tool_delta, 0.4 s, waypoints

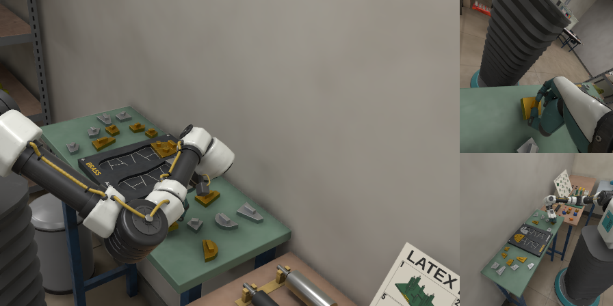R -111 791 1006, -7 100 0, -100 -7 5, 6, tips 18 31 107, 19 60 108, 7 44 65, -10 41 58, -21 40 52. Base. Camera 829, 3 50 86, 100 -7 0

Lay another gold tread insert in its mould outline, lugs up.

R445520479500498523494t500508495i501489494m500501498r500501499l500500499 B500500500
